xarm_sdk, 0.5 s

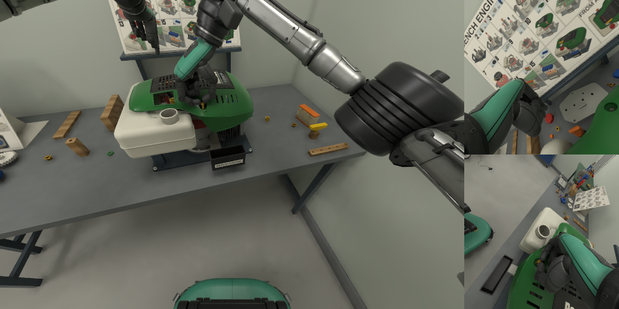R 547 80 232, 2 -15 -99, -23 96 -15, 0, tips 18 35 107, 19 54 107, 6 43 70, -10 41 62, -21 40 56. L 779 250 292, 18 12 -98, -96 -22 -20, 0, tips 21 -44 80, 17 -48 125, 6 -43 74, -10 -40 66, -22 -39 60. Base. Head 0 35. Camera 184 0 446, 66 0 -75, 0 -100 0
right.set_servo_cartesian([546.8, 79.6, 232.4, -171.6, -0.8, -166.7])
right.set_gripper_position(0)
right.move_thumb(17.8, 35.1, 106.6)
right.move_index(19.4, 53.6, 107.4)
right.move_middle(6.4, 43.4, 70.3)
right.move_ring(-9.6, 41.2, 62.4)
right.move_little(-21.0, 40.0, 56.3)
left.set_servo_cartesian([778.6, 250.4, 291.8, -168.4, 4.2, -76.3])
left.set_gripper_position(0)
left.move_thumb(21.3, -44.3, 80.4)
left.move_index(17.2, -47.8, 124.5)
left.move_middle(6.0, -43.4, 74.2)
left.move_ring(-10.2, -40.2, 66.4)
left.move_little(-22.1, -38.6, 59.8)
base.move(0.0, 0.0, 0.0)
head.move(0.1, 35.5)

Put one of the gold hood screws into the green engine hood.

right.set_servo_cartesian([547.5, 79.5, 237.2, -171.5, -0.9, -166.6])
right.set_gripper_position(68)
right.move_thumb(17.7, 27.7, 106.6)
right.move_index(18.6, 63.2, 107.5)
right.move_middle(6.3, 43.4, 70.6)
right.move_ring(-9.7, 40.8, 62.7)
right.move_little(-21.0, 40.0, 57.3)
left.set_servo_cartesian([779.0, 250.5, 291.5, -168.4, 4.2, -76.3])
left.move_thumb(21.2, -43.6, 80.3)
left.move_index(17.0, -47.7, 124.7)
left.move_middle(6.0, -42.9, 74.8)
left.move_ring(-10.4, -40.2, 66.0)
left.move_little(-22.3, -38.3, 59.4)
base.move(-0.1, 0.1, 0.0)
